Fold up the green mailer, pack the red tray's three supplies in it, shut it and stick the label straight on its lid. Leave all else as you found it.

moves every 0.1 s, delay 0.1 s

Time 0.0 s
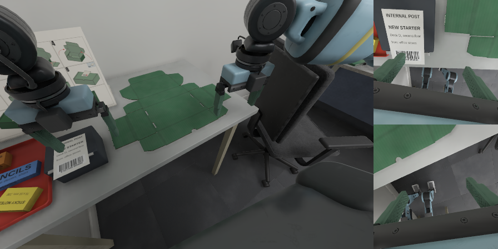C548 R535566325501600500593500537110e609524306 L441567296500600501593500537110e385525244 E478548

hold
R500498500 L500498500
R500493500e499504502 L500493500e500503502
R500486500e498504504 L500486500e501502503
R500481500e498498503 L500481500e502495502
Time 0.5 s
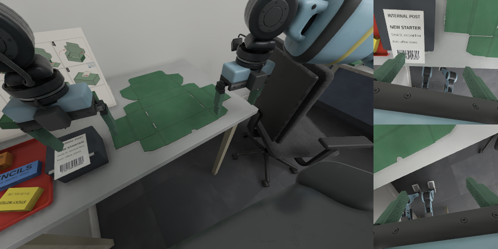C548 R535565325500600500593500537110e608526306 L441566297500600501593500537110e385527245 E478548

R500477500501500500500e497492502 L500477500e503489501
R500473500e496490502 L500473500501500500500e503486501
R500475500e496490502 L500475500e503487501
R500480499e497490501 L500480500e503487500
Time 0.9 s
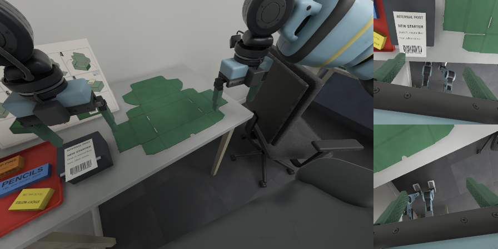C548 R534563327500600501593499537110e605532310 L440564299500600502593500537110e385531248 E478548

R500481500e498487500 L500481500e503485499
R500478500e498485500 L500478500e504483500
R500479500e498485499 L500479500e503483499
R500478500e498485499 L500478500e503481499
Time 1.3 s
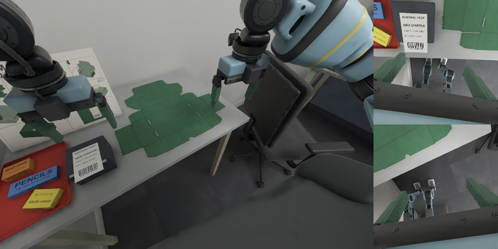C548 R533564330500600501593499537110e603536313 L439564302500600502593500537110e386534250 E478548

R500481500e498486499 L500481500e503483499
R500483500e498488499 L500483499e503485499
R500483500e498487498 L500482500e503484498
R500479500e498484498 L500479500e504481498
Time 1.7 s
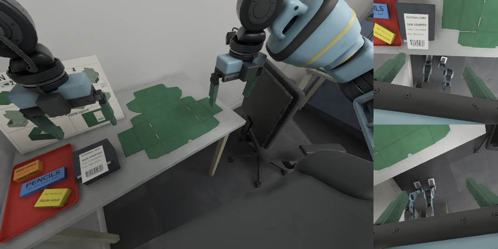C548 R532564332500600501593499537110e602539315 L438564304500600502593500537110e385536252 E478548

R500481500e498485497 L500481500e504482497
R500482500e498486497 L500482500e504482497
R500483500e497487497 L500483500e505483496
R500488500e498489495 L500489500e505485495
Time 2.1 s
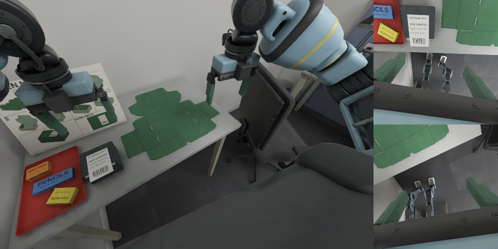C548 R530565336500600501593499537110e599542318 L436566308500600502593500537110e385538255 E478548

Re498495496 L500495500499500500500e504490496
R500501501499500500500 L500502500e502499499
hold
R500498500
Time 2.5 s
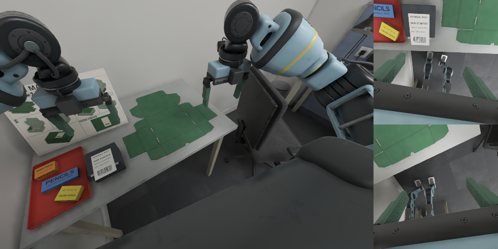C548 R529571340500600499593500537110e597546320 L435572312500600500593500537110e386541257 E478548

hold
hold
hold
B501497501
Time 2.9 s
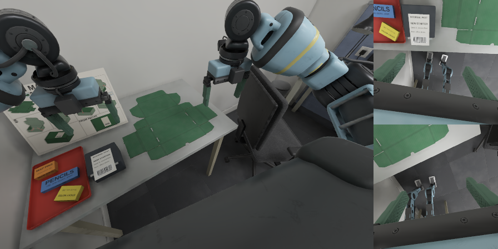C548 R529570340500600500593500537110e597546320 L435571312500600501593500537110e386541257 E478548

B503493504
B505489506
B507485508
B508481510
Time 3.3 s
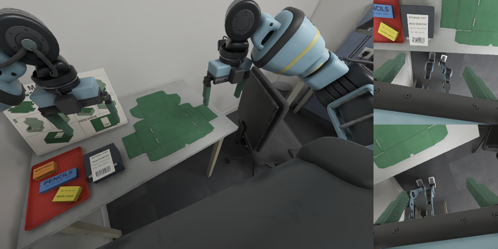C548 R529570340500600500593500537110e597546319 L435571312500600501593500537110e385541257 E478548

B510477513
B512474514
B513471516
B514468517
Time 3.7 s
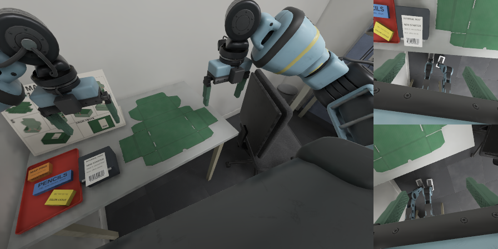C548 R529570340500600500593500537110e597546320 L435571312500600501593500537110e386541257 E478548

B515466518
B515465519
B516464520
B517463520
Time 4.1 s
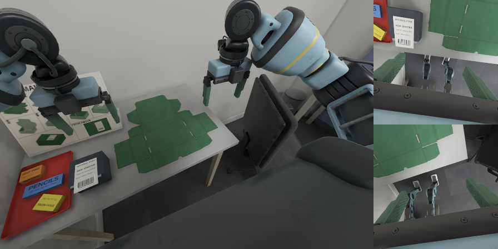C548 R529570340500600500593500537110e596546318 L435571312500600501593500537110e384541256 E478548

B517462520
B516463520
R500500500 B516464520
B516465519
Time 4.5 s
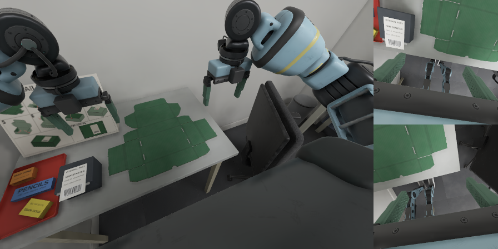C548 R529570340500600500593500537110e596546317 L435571312500600501593500537110e384541256 E478548

B515466518
B514468517
B513471516
B512474515
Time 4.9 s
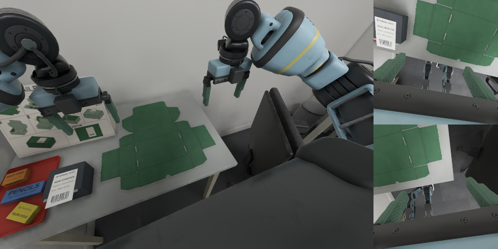C548 R529570340500600500593500537110e596546320 L435571312500600501593500537110e385541257 E478548

B510477513
B508480510
B507484508
B505488506
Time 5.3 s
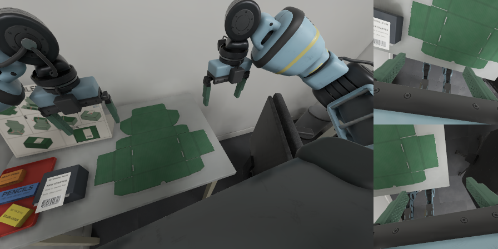C548 R529570340500600500593500537110e596546319 L435571312500600501593500537110e385541256 E478548

B503492505
hold
hold
hold
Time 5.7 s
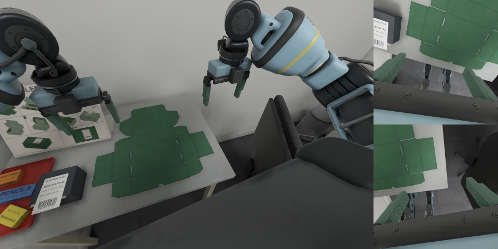C548 R529570340500600500593500537110e596546320 L435571312500600501593500537110e385541257 E478548

hold
hold
E501500
E514503
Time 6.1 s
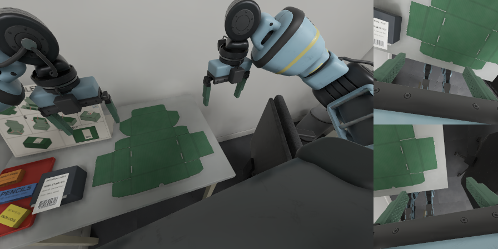C548 R529570340500600500593500537110e597546320 L435571312500600501593500537110e386541257 E478548

E541508
E575514
E602519
E613521
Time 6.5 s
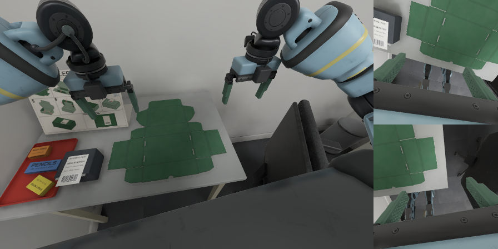C550 R550569333500600500598500518110e612546300 L452570323500600501598500518110e393540279 E490550

E604519
E578514
hold
hold
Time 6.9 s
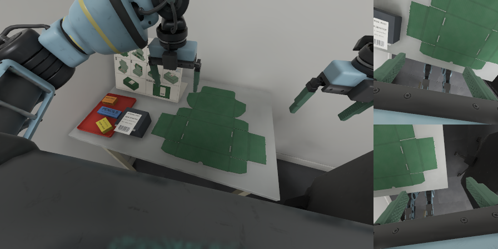C555 R587568304500600500597500477110e631544248 L494568335500600501597500476110e423539319 E514555

hold
hold
hold
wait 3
L501501499499500499500
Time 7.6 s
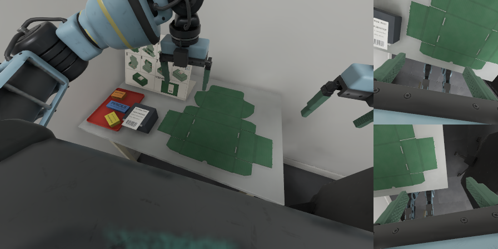C555 R590568301500600500596500473110e632544243 L498568336500600501596500473110e426538322 E516555

L503501497498500498500
L505502494497499497500
L508503492495499496500e499501500
L511504489493498494500e498501500
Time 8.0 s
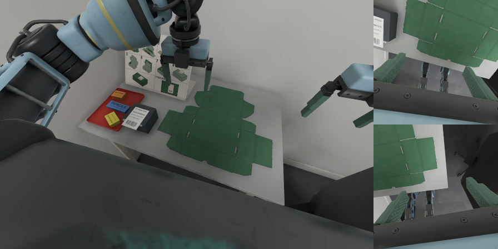C555 R590568301500600500596500473110e632544243 L500569334504600497596496473110e426539322 E516555

L513503487491498492500e498504500
L515503485489497491500e498506500
L517501483488496490500e498506500
L518500480486495489500e497507499
